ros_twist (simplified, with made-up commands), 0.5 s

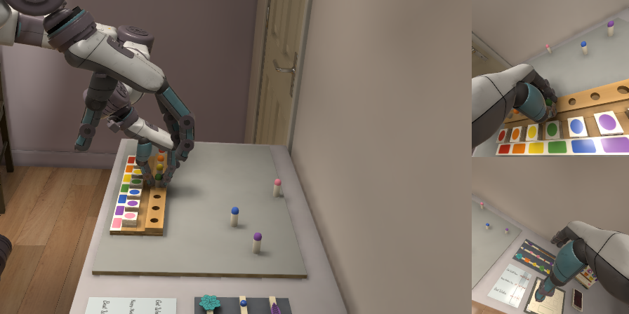R 616 -560 389, 0 0 -100, 100 0 0, 119, tips 21 -14 152, 30 130 154, 6 130 155. L 627 -66 57, 3 -3 -100, -96 -26 -2, 9, tips 21 -42 153, 35 -71 155, 8 -72 154. Base. Camera 691 -1272 722, 10 89 -44, 99 -7 8

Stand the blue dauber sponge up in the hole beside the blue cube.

right_twist: {linear: {x: 0.000, y: 0.000, z: 0.000}, angular: {x: 0.00, y: 0.00, z: 0.00}}
right_gripper: {position: 0.119}
right_thumb: {thumb_x: 0.000, thumb_y: 0.000, thumb_z: 0.000}
right_index: {index_x: 0.000, index_y: 0.000, index_z: 0.000}
right_middle: {middle_x: 0.000, middle_y: 0.000, middle_z: 0.000}
left_twist: {linear: {x: 0.023, y: -0.016, z: 0.074}, angular: {x: 0.00, y: 0.00, z: 0.00}}
left_gripper: {position: 0.027}
left_thumb: {thumb_x: -0.001, thumb_y: 0.016, thumb_z: 0.001}
left_index: {index_x: -0.002, index_y: -0.023, index_z: -0.002}
left_middle: {middle_x: 0.000, middle_y: -0.018, middle_z: 0.000}
cmd_vel: {linear: {x: 0.000, y: 0.000}, angular: {z: 0.000}}
